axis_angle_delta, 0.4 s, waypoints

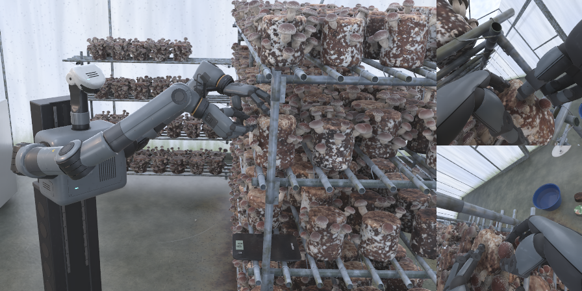R 644 222 1305, 23 96 -16, 74 -28 -61, 11, tips 16 27 123, 25 66 125, 6 44 67, -13 40 59. L 631 269 1308, 47 15 -87, -85 -17 -49, 96, tips 17 13 122, 29 -106 124, 6 -107 125, -18 -107 121. Camera 1543 -809 1664, -67 68 -30, 71 71 2

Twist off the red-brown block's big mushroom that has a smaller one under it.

right position: -0.1 -0.1 0.8; rotation: 0.77 -0.57 0.28 0.1; gripper: 0.0; thumb: 0.3 1.6 -0.4; index: -0.1 -1.8 -0.6; middle: 0.0 0.1 -0.4; ring: 0.0 0.1 -0.2
left position: -0.1 0.1 -1.4; rotation: -0.09 0.99 0.07 2.7; gripper: 8.9; thumb: 0.0 0.0 0.0; index: -0.1 1.3 0.4; middle: 0.0 1.5 0.2; ring: 0.0 0.0 0.0
